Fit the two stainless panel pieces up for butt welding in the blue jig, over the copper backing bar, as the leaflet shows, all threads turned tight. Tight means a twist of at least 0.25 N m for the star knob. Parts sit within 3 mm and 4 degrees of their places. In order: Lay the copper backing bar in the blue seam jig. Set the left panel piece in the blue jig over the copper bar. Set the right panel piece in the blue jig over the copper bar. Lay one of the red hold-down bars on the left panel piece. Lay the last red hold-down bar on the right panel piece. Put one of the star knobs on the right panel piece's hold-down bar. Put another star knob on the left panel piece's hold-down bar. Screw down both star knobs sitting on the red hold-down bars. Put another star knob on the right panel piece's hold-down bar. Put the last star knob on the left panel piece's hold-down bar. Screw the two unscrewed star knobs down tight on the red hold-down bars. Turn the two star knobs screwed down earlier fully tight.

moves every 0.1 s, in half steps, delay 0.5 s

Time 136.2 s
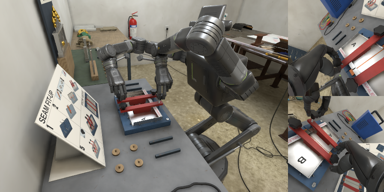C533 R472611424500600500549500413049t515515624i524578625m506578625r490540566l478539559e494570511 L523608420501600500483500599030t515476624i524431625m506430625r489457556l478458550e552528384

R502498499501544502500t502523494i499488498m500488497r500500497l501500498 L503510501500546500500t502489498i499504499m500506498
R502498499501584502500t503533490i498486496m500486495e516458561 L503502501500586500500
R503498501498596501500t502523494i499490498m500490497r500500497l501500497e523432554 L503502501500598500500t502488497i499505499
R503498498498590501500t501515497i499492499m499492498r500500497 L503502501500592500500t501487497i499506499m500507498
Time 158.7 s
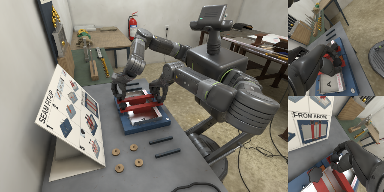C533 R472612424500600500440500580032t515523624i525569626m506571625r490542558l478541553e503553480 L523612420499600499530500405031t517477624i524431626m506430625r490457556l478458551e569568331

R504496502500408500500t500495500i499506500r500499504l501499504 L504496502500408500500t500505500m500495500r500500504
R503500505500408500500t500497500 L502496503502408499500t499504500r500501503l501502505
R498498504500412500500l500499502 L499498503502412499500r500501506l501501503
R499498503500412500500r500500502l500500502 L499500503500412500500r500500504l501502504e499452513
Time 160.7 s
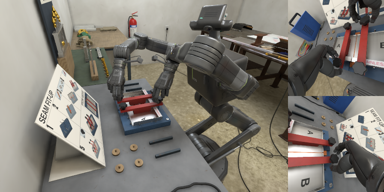C533 R472612424500600500494500400047t515516624i524578626m506578625r490541566l479539560e496572522 L523612420500600500539500592046t515484625i524423626m507423625r490460566l479461559e549536373

Rt500503500m500497500 Lt500498499i500503499m500502499
Ri500497499m500498499 L503498501t500494498i499505498m500504498r500499498l500500499
R501498502501520502500t501511498i499493498m500495498r500500498l500500498 L503498501500522500500t500491498i499507499m499506498r500500497l501500497
R501498502501562502500t502519495i499490497m500491497r500500497 L503498501500562500500t501487497i499508498m499507497r500500497e512490482
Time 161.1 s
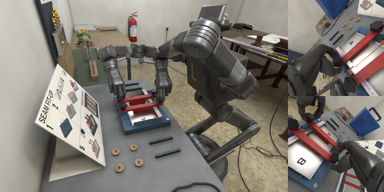C533 R472612424501600499549499413035t515521624i524571626m506572625r490541566l479539560e493580510 L523612420500600499483501599035t515479625i524429626m507428626r490460566l479461559e550530384

R501498502500594500500t502516496i499492498m500493498l501500497 L504496499500592500500t501482496i499511498m500509497r500500497
R503496501498600501500i498491498m499492498r500500497e512458559 L504496499500598500500t501483496r500500497l500500498
R502496499498594501500t502512497r500500497l501501497 L503496501500594500500t500483496r500500497l500500498
R502496499498590501500t502511498m500492498r500500497 L502496499501590502500t499485496r500500497l500500498
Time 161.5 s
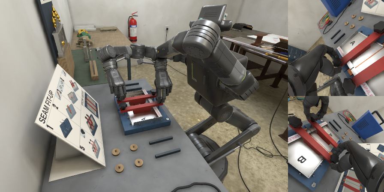C533 R472612424500600500546500411032t515522624i524568625m506569625r490540566l479539559e494579511 L523613420500600500487500599032t516476624i524430625m506429625r490460565l479461558e550530384

R503496501498588501500t501511498i499491498m500493498r500500497l500500498e510448501 L502496499501588502500t499487497i499509498m499507498r500500497l500499498e531510427
R503498501500588500500t501510498i499492498m500494498r500500497l500500498e508444483 L502496499500588500500t499490498i499507499m500505499l500499498
R503498501500592500500i499493498m500495498l500500498 L503496501500592500500t499493499i499505499m500503500r500499498l500499498
R503498501500598500500t501509499i499493499r500501497l500501498e503456443 L503498501501596502500t499492498r500499498l500499498e544544400
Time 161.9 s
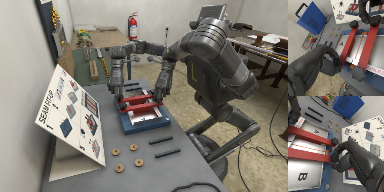C533 R472613424500600501480500402030t515524624i524569625m506569625r490540562l479539556e496572523 L523612420501600500552500585030t516476624i524430626m507430625r490460561l479461555e554529375

R503498501500602500500t501508499 L502498499501600502500m500504499
R503498501500606500500m500495499l500501499 L502498499500602500500t500494499i500503499m500502499r499499499e558552410
R501498502500600500500t501507499i499494499r499501499l500501499e506478410 L502498499500598500500i500504499m500503499r499498500e556546425
R504498502502588499500t501506499m500496499 L502496499501586502500t500492499
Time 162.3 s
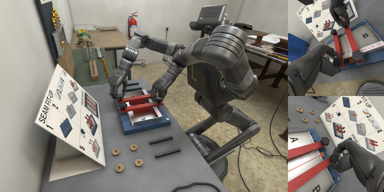C533 R472612424500600500425500434031t515524624i524569625m506569625r490540559l479540553e497562520 L523612420501600500593499536031t515477624i524431626m506430625r490460558l479459553e561533358

R504498502502580499500t501505499i499496499m500497499r499502500 L501498502501580502500t500489498i499506499m500504499r500499500
R504498502500578500500t501504499m500498499r500501501l500500501 L499498503500578500500t499490498r500499499
R504498502500578500500t501503499i499496499r500500502l500499502e511504429 L499498503500578500500e486578471
R504500502502576499500i499497499e521490429 L499498503502576499500t499492498i499505499m500503499e470602476
